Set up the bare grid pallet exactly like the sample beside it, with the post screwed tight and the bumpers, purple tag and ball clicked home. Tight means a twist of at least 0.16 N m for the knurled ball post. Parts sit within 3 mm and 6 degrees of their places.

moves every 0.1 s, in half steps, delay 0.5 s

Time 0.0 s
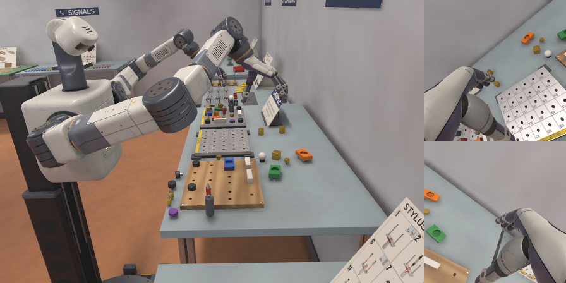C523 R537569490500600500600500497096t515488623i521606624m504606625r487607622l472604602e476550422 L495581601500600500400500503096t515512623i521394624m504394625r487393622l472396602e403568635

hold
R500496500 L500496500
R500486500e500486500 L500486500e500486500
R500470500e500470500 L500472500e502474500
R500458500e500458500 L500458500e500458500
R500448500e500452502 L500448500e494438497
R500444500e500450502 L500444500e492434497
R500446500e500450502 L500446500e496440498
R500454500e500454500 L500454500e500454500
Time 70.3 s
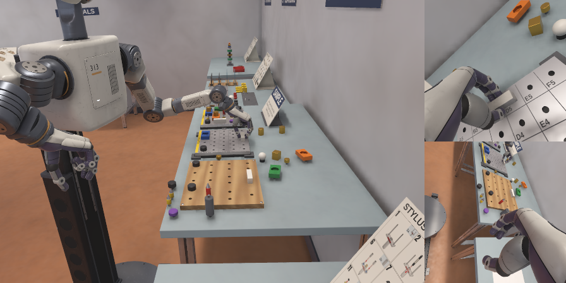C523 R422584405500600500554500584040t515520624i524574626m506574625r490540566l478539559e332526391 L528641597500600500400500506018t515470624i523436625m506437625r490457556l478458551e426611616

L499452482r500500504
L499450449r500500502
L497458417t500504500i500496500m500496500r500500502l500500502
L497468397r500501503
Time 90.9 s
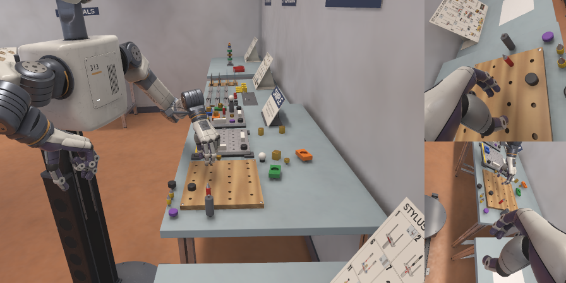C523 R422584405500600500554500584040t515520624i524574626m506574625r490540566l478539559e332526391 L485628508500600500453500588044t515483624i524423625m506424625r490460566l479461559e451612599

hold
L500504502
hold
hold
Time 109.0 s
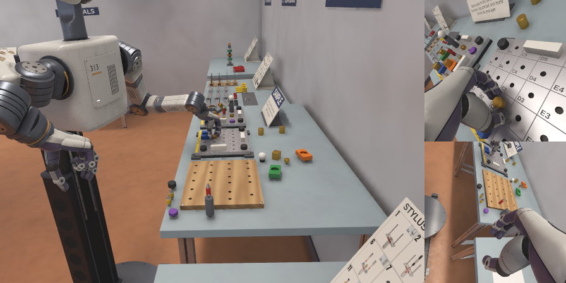C523 R422584405500600500554500584040t515520624i524574626m506574625r490540566l478539559e332527391 L495641603502600503447504415032t515478624i524431625m506430625r490460563l478461556e411605625

L575488433498540502500
L573490434498538502500
L573492434498538500500
L573494434498538500500
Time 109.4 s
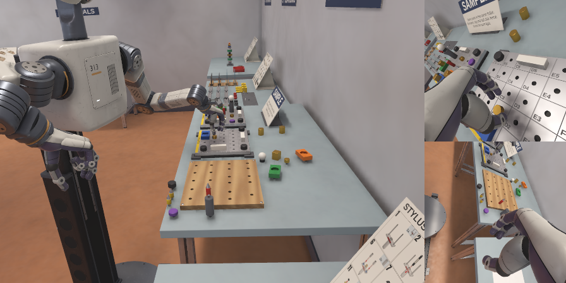C523 R422584405500600500554500584040t515520624i524574626m506574625r490540566l478539559e332527391 L503633597501600503436504423034t515478624i523429625m507429625r490460565l479461558e423603625

L573496434498540500500
L574496436498538500500
L573498434498538500500
L573500434498538500500e559490465
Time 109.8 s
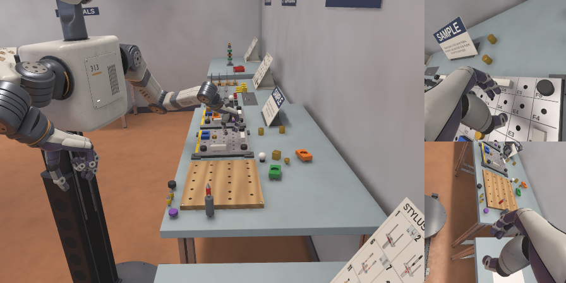C523 R422584405500600500554500584040t515520624i524574626m506574625r490540566l478539559e332527391 L518630584500600503418502443036t515479624i523428625m506428625r490460566l478461559e438604621

L573502434498540500500
L575502433498540500500
L573504434498538498500
L573506434498538498500
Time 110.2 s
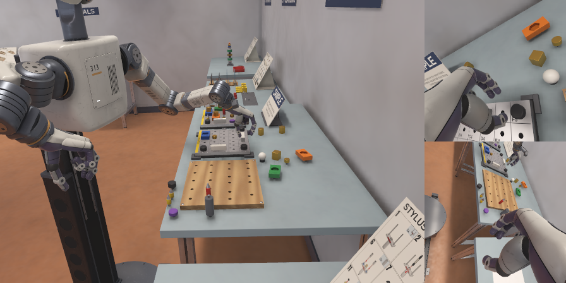C523 R422584405500600500554500584040t515520624i524574626m506574625r490540566l478539559e332527391 L533629571500600502406501467036t515479624i523428625m506428625r490460566l478461559e451603614

L573508434498538500500
L570512436496536501500
L561516444498532498500
L543522459498524498500
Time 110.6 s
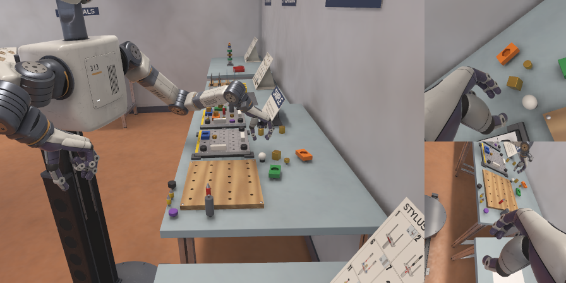C523 R422584405500600500554500584040t515520624i524574626m506574625r490540566l478539559e332527391 L549629558500600502400500494036t515479624i523428625m506428625r490460566l478461559e463601605

L524526477498514498500
L508526490
hold
hold
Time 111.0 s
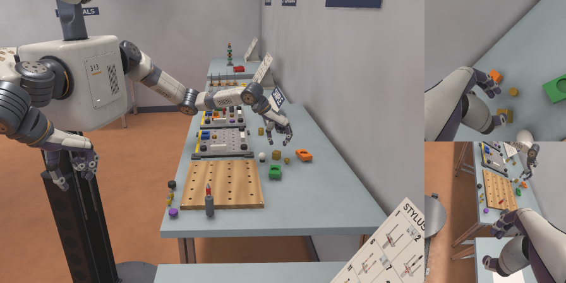C523 R422584405500600500554500584040t515520624i524574626m506574625r490540566l478539559e332527391 L563631545499600501402499520036t515479624i523428625m506428625r490460566l478461559e474598595

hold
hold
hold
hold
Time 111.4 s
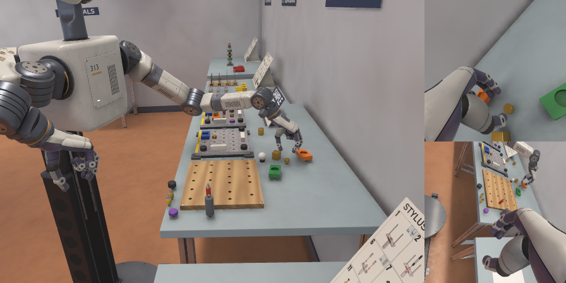C523 R422584405500600500554500584040t515520624i524574626m506574625r490540566l478539559e332527391 L568635541500600500404500529036t515479624i523428625m506428625r490460566l478461559e475597591

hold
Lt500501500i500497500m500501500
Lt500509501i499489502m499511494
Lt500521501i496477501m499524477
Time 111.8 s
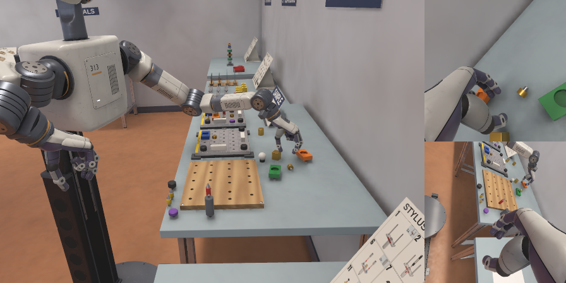C523 R422584405500600501554500584040t515520624i524574626m506574625r490540566l478539559e332527391 L568636540500600500404500528036t515479624i523428625m506428625r490460566l478461559e475598591

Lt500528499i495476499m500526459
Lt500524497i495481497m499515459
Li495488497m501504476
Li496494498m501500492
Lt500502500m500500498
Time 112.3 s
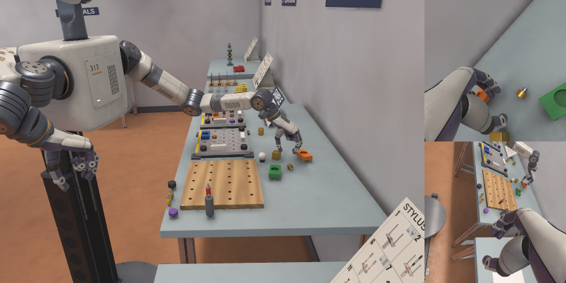C523 R422584405500600500554500584040t515520624i524574626m506574625r490540566l478539559e332527391 L568636541500600500404500528042t515484625i523420627m506436621r490460566l478461559e475598591

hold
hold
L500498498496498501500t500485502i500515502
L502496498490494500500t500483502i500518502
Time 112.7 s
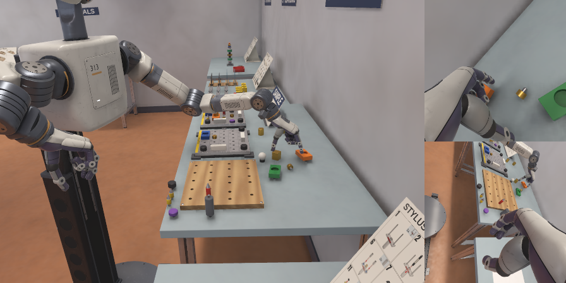C523 R422584405500600500554500584040t515520624i524574626m506574625r490540566l478539559e332527391 L568636541500600500404500528071t515511623i517396624m506456576r490460566l478461559e475598591

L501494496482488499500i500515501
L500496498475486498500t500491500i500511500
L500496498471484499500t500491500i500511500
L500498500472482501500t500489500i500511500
